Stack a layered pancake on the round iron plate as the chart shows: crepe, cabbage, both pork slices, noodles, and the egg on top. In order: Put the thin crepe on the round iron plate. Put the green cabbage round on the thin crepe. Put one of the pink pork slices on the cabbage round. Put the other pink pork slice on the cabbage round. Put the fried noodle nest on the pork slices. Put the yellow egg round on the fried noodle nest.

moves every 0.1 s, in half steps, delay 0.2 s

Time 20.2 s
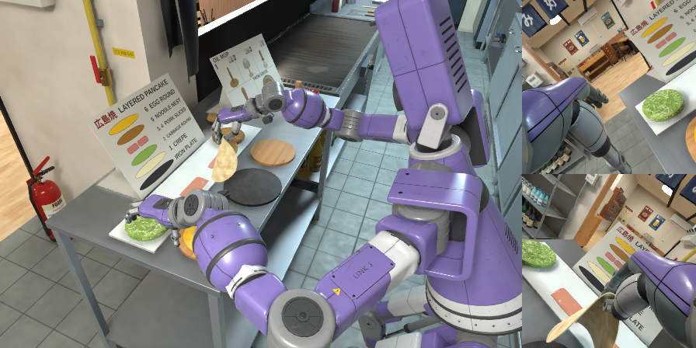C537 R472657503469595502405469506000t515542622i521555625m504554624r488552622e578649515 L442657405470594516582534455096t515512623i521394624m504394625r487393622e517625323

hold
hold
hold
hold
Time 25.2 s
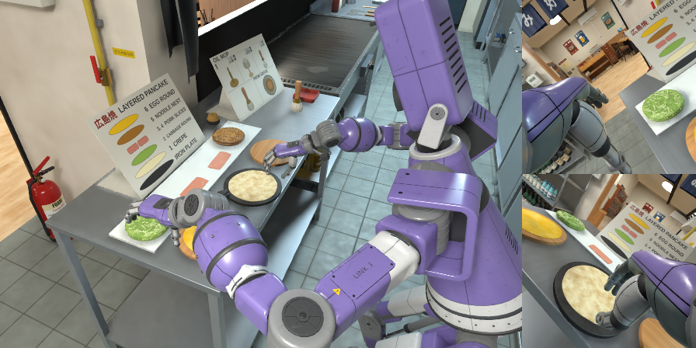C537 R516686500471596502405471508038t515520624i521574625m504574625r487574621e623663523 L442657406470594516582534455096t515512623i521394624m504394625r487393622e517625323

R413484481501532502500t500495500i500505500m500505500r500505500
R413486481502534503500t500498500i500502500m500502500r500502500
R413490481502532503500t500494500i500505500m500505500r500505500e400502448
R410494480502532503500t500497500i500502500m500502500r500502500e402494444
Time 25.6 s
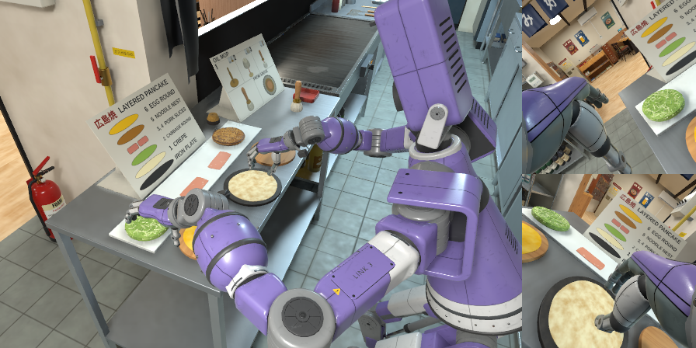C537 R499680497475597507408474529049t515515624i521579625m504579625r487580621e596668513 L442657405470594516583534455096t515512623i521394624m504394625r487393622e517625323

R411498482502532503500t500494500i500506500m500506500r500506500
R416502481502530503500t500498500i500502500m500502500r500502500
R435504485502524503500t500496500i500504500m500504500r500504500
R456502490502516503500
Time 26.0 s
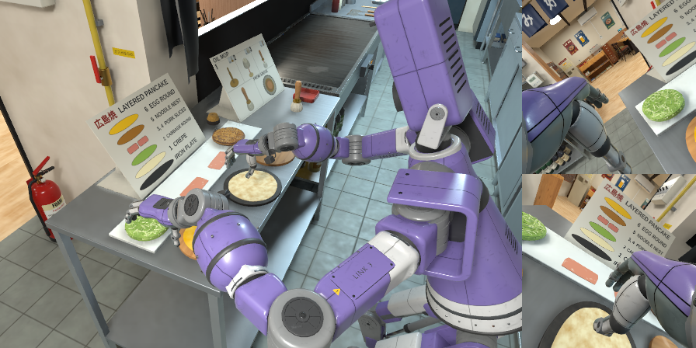C537 R483679493477596513416473547057t515511624i521583625m504583625r487583621e580667504 L442657406470594516582534455096t515512623i521394624m504394625r487393622e517625323

R478502496502508503500
Ri500501500
hold
hold
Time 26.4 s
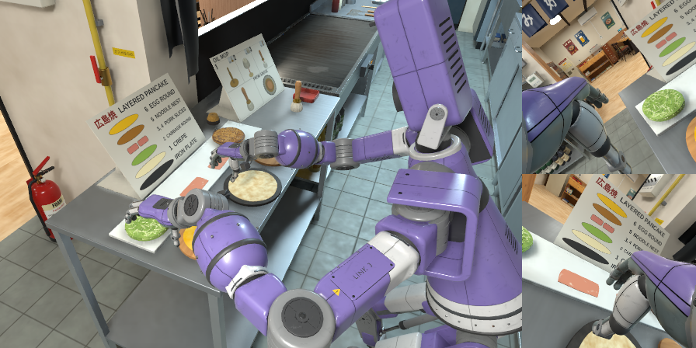C537 R473679491477596517423471557064t515507624i521586625m504587625r487587622e570664496 L442657405470594516582534455096t515512623i521394624m504394625r487393622e517625323

B500501500
B502505501
B504511503
B505517505
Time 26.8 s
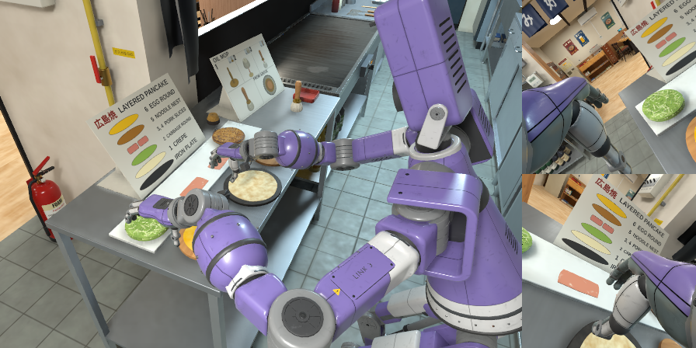C537 R473679491477596517423471557065t515507624i521587625m504587625r487587621e570664496 L442657405470594516582534455096t515512623i521394624m504394625r487393622e517625323

B507523506
B508528507
B510531508
B510533508
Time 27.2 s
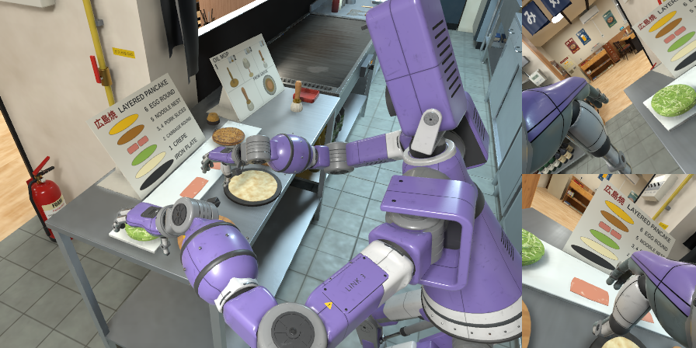C537 R466679483476596517422471556065t515507624i521587625m504587625r487587621e564664490 L436657397470594516583534456096t515512623i521394624m504394625r487393622e513625317

B511536509
B511537509
B511537510
B511536509
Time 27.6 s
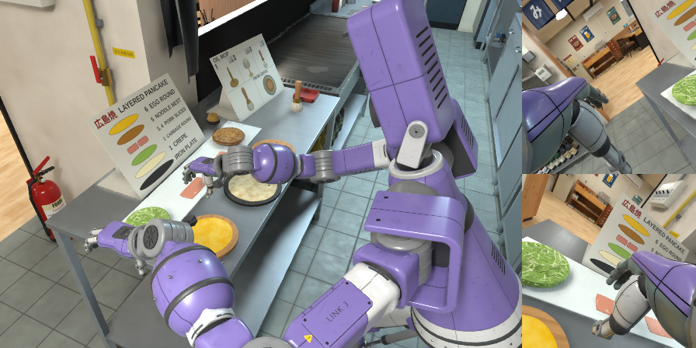C537 R453679469476596516421471554065t515507624i521587625m504587625r487587621e552664479 L425657382470594515584534458096t515512623i521394624m504394625r487393622e505625304

B510534509
B510531508
B508527507
B507523506
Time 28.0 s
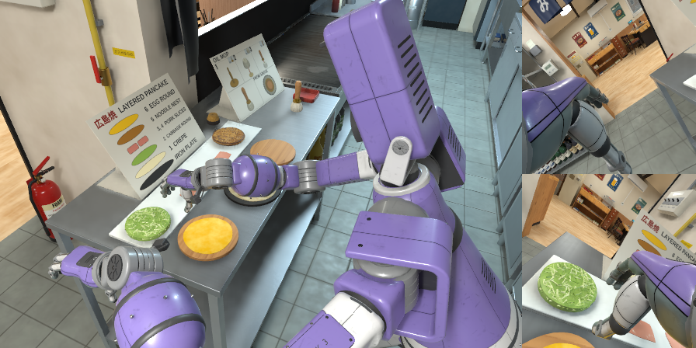C537 R440679453476596516419471552065t515507624i521587625m504587625r487587621e539664466 L415657365469594514585534460096t515512623i521394624m504394625r487393622e496625290

B505518504
B504512503
B502506502
hold
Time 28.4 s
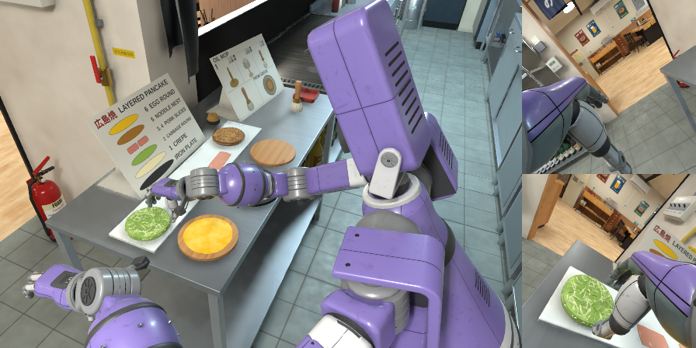C537 R433679444475596515419471550065t515507624i521587625m504587625r487587621e530664457 L409657356469594514586534462096t515512623i521394624m504394625r487393622e491625280

hold
hold
hold
R500504500
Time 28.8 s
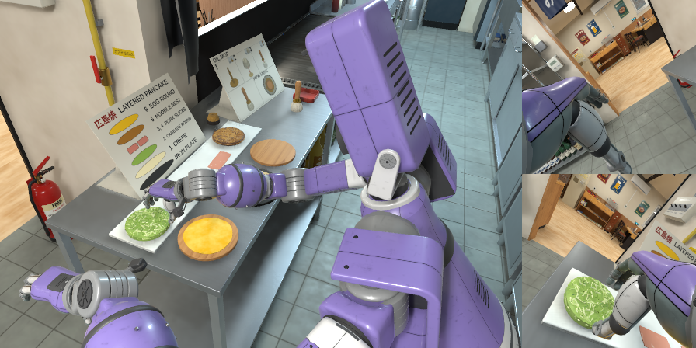C537 R432679443475596515419471550065t515507624i521587625m504587625r487587621e529664456 L409657355469594514586534462096t515512623i521394624m504394625r487393622e490625279

R498518501
R498536501
R497554500
R497560500
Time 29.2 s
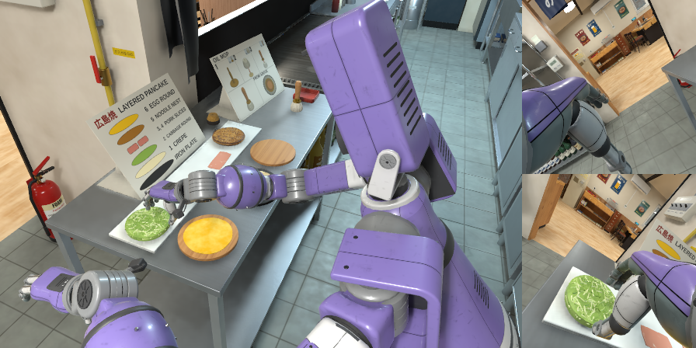C537 R432682443475596515418471550065t515507624i521587625m504587625r487587621e529665456 L408657355469594514586534462096t515512623i521394624m504394625r487393622e490625279

R497554500
R498544501t500501500i500499500m500499500r500499500
R500534500501502502500
R502526499t500504500i500497500m500497500r500497500
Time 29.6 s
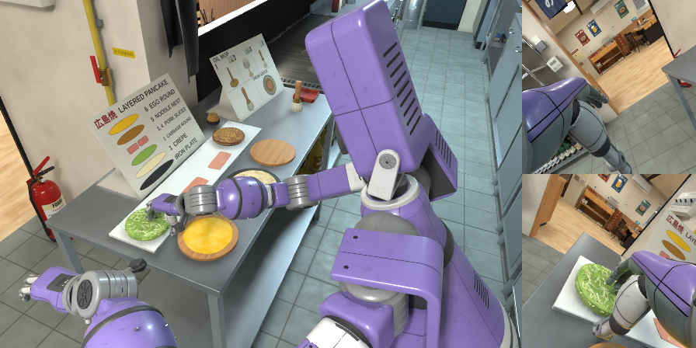C537 R431693443475596515418471550065t515507624i521587625m504587625r487587621e532669454 L408657355469594514586534462096t515512623i521394624m504394625r487393622e490625279

R503514498502500503500i500498500m500499500r500494500
R505508497503500505500t501508500i500496500m500498500
R507504495503500505500t500504500i500495500m500495500
R509504496505500507500t500505500i500495500r500496500
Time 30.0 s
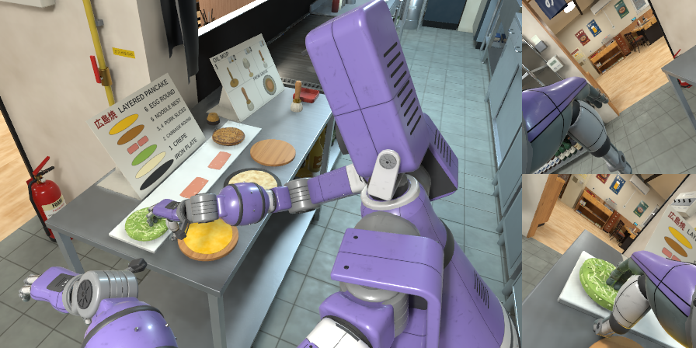C537 R432697443473595517420468550060t515510624i521586625m504586625r487583622e533671453 L408657355469594514586534462096t515512623i521394624m504394625r487393622e490625279

R509504496505500507500t500502500i500495500m500495500
R508504494505500507500t500504500i500495500m500495500r500495500e510506507
R508504494503500508500i500495500m500495500
R508504494504500509500t500503500i500495500m500495500r500495500
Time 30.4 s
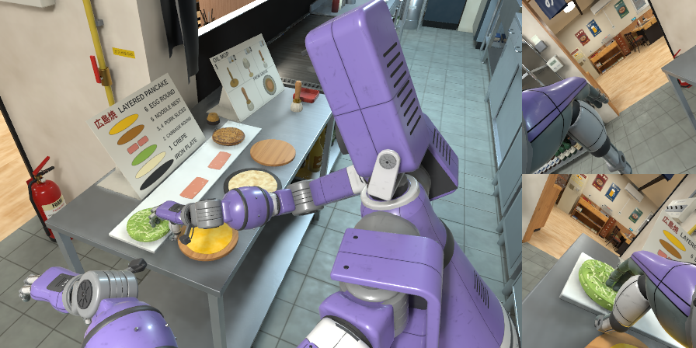C537 R433697442468593520421463549052t515516624i521582625m504582625r487579622e535673453 L408657355469594514586534462096t515512623i521394624m504394625r487393622e490625279

R509504496507500510500t500503500i500495500m500495500r500496500
R509502496508500511500t500503500i500493500m500495500r500495500
R507502495508500511500t500503500i500495500m500495500r500496500
R505502497508500511500t500503500i500495500m500495500r500495500
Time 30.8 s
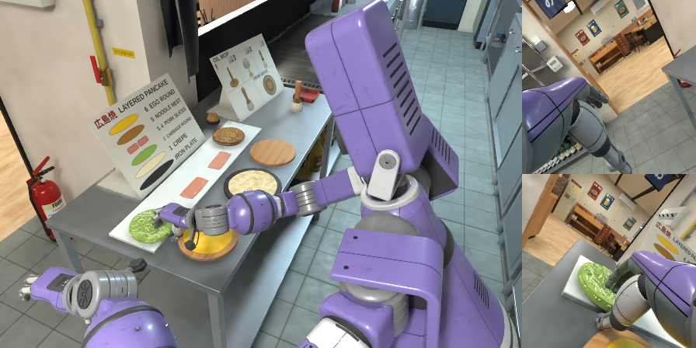C537 R434697441461589525425454547042t515520624i521577626m504577625r487573622e539676454 L408657355469594514586534462096t515512623i521394624m504394625r487393622e490625279

R503500498508500514500t500503500i500494500m500495500
R502498499509500516500t500503500i500494500m500494500r500495500
R500494500509500516500t500503500i500494500m500494500
R500492500509500513500t500504500i500493499m500494499r500495500
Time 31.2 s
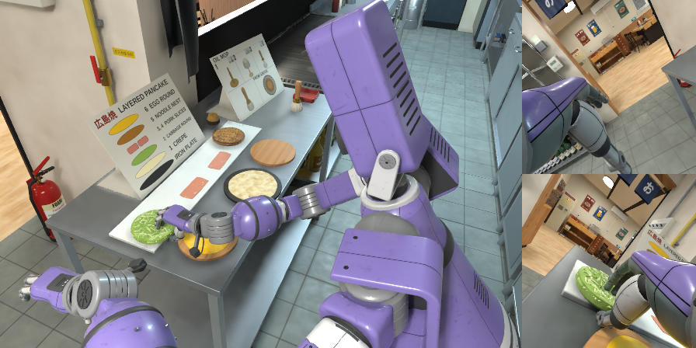C537 R435697441453583529429445544035t515523624i521572626m504572626r487569622e541677454 L408657355469594514586534462096t515512623i521394624m504394625r487393622e490625279

R500494500510500515500t500504500i500493499m500494499
R500496500511500519500t500506500i500494500m500495500r500495500
R498498501513500522500m500496500
R498498501515500524500t500505500i500496500m500495500r500497500
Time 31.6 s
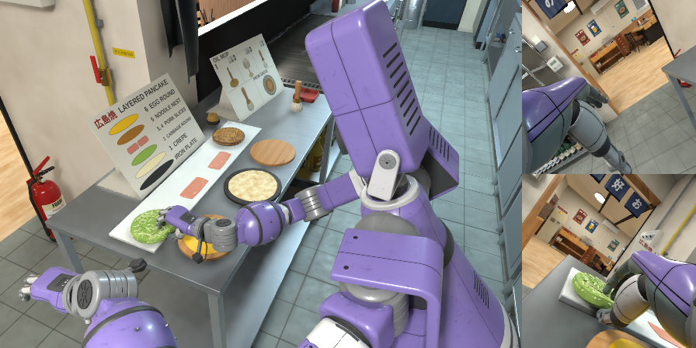C537 R434695441443574536437433539022t515527624i521563625m504564625r487563622e543679453 L408657355469594514586534462096t515512623i521394624m504394625r487393622e490625279

R498500501512500521500t500502500e504502499
R498500501510500515500t500507498i500497499m500499499r500495500
R498500504506500508500t501510498i500496499m500499500r500495500
Ri500496499m500499500
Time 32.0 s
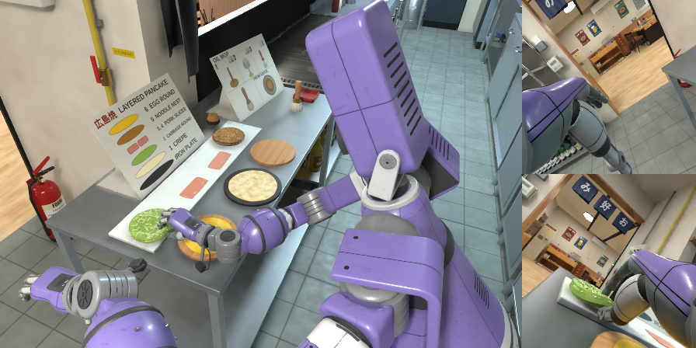C537 R434694441433562542448421533016t515528625i521559625m504560625r487559622e544680453 L408657355469594514586534462096t515512623i521394624m504394625r487393622e490625279

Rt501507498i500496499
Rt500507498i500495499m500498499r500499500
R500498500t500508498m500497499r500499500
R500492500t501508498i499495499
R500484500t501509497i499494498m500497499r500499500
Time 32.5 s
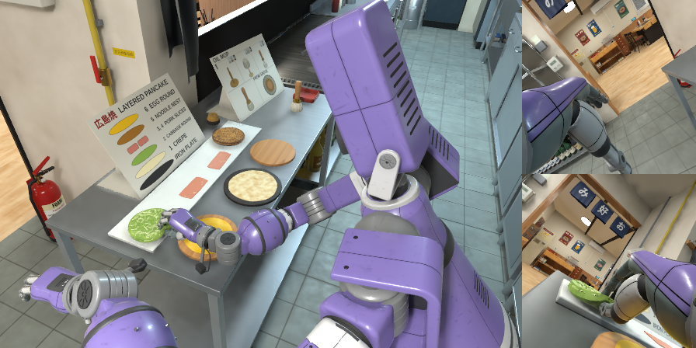C537 R434694442432561542448420532007t515536623i521557625m504559625r487555622e544680453 L408657355469594514586534462096t515512623i521394624m504394625r487393622e490625279

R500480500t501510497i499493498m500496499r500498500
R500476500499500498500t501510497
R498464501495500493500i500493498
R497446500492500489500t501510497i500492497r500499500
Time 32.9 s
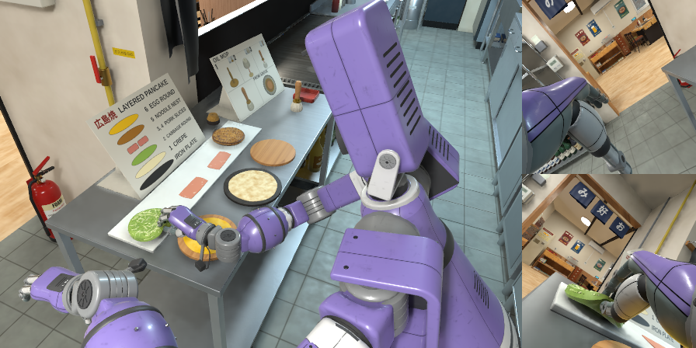C537 R434691442433561542448421532003t515538623i521556625m504557625r487553622e544680453 L408657355469594514586534462096t515512623i521394624m504394625r487393622e490625279

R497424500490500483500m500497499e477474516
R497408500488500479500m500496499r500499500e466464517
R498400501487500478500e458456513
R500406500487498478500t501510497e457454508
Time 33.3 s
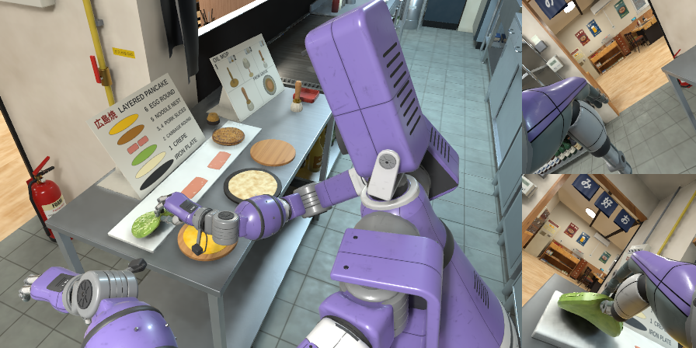C537 R434676442440571537440430538002t515539623i521556625m504556625r487552622e539675456 L408657355469594514586534462096t515512623i521394624m504394625r487393622e490625279

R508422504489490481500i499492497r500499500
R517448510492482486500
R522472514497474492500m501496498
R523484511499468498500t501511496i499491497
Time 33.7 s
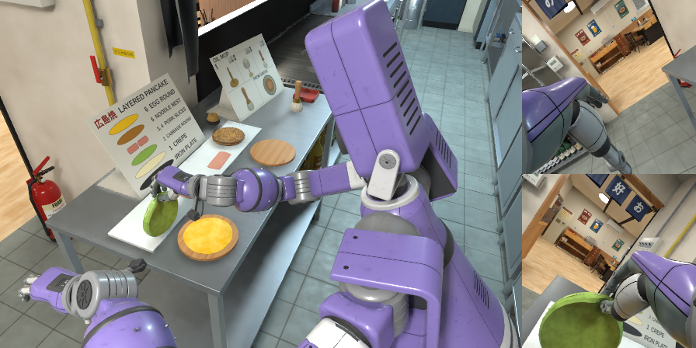C537 R435662442449581529429441539002t515539623i521555625m504556625r487551622e534668458 L408657355469594514586534462096t515512623i521394624m504394625r487393622e490625279

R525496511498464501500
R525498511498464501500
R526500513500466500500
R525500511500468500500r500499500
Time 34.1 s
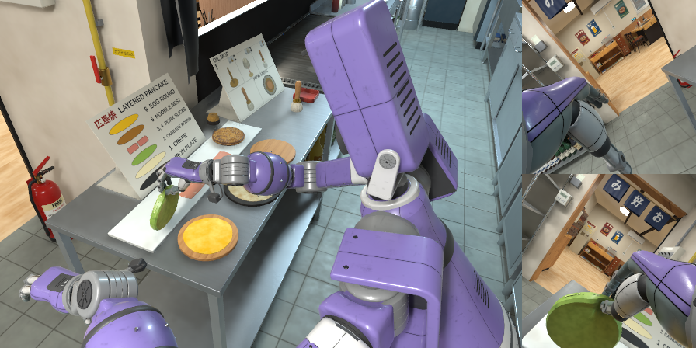C537 R440659444444582514420443520001t515539623i520555625m504556625r487551622e544666471 L408657355469594514586534462096t515512623i521394624m504394625r487393622e490625279

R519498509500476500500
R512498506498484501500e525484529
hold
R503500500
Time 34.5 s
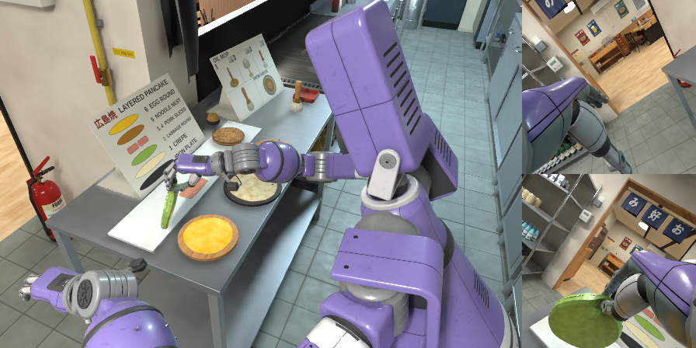C537 R444659445443582504418442505001t515539623i520555625m504556625r487550622e551663479 L408657355469594514586534462096t515512623i521394624m504394625r487393622e490625279

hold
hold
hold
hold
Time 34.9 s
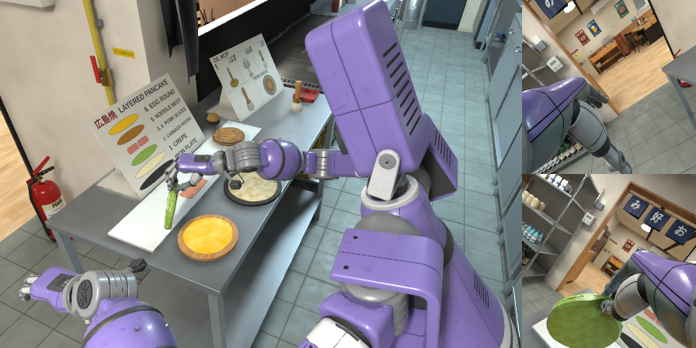C537 R445659445442582503418442504001t515539623i520555625m504556625r487550622e552663480 L408657355469594514586534462096t515512623i521394624m504394625r487393622e490625279

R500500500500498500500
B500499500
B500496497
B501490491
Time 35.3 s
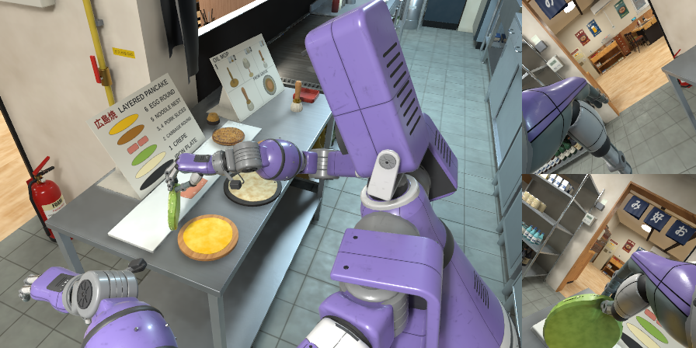C537 R445659445442582502418442504001t515539623i520555625m504556625r487550622e552663480 L408657355469594514586534462096t515512623i521394624m504394625r487393622e490625279

B502482484
B502475478
B502470473
B502467471
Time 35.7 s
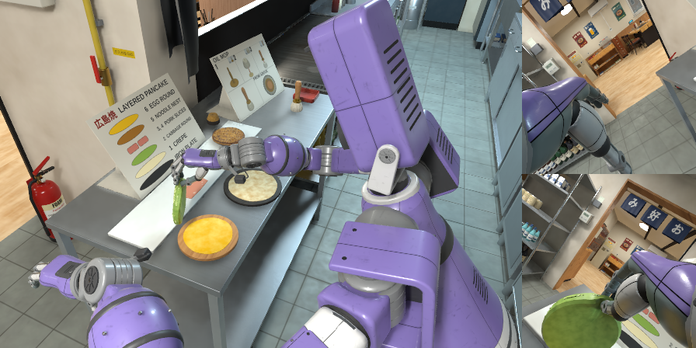C537 R449659454443582504418442506001t515539623i520555625m504556625r487550622e556662484 L409657365470594515585534459096t515512623i521394624m504394625r487393622e489625284

B503466470
B503467471
B502470474
B501475478
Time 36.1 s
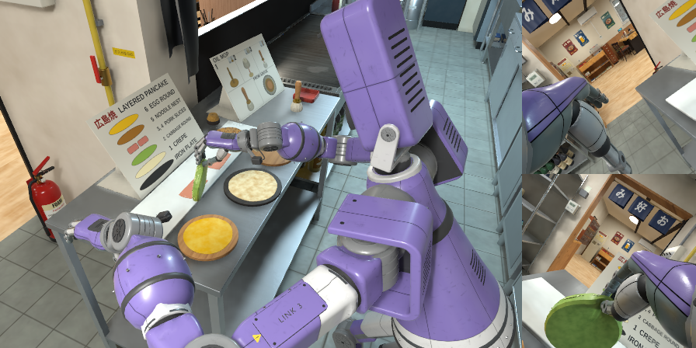C537 R461659479443582509419442513001t515539623i520555625m504556625r487550622e570662499 L415657393471594517581534452096t515512623i521394624m504394625r487393622e487625305

B501481482
B501487488
hold
hold
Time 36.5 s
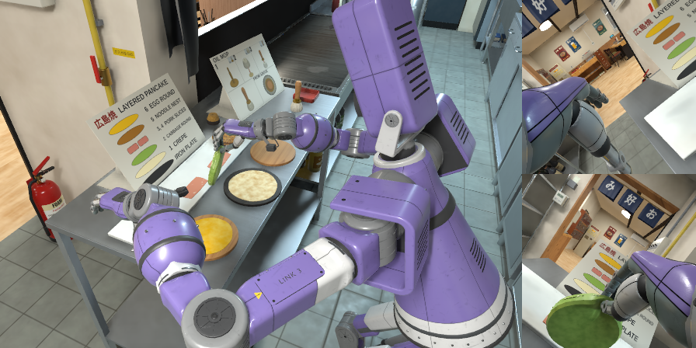C537 R472659495444582512420442518001t515539623i520555625m504556625r487550622e583662509 L420657413472594519578534447096t515512623i521394624m504394625r487393622e486625322

hold
hold
hold
hold
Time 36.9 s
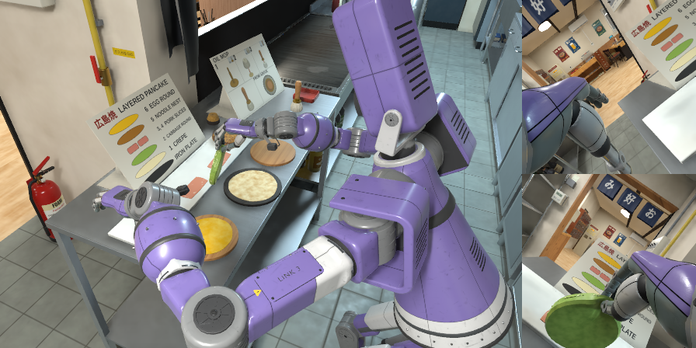C537 R472659496444582513420442518001t515539623i520555625m504556625r487550622e584662510 L420657413472594519578534447096t515512623i521394624m504394625r487393622e486625324

hold
hold
hold
hold
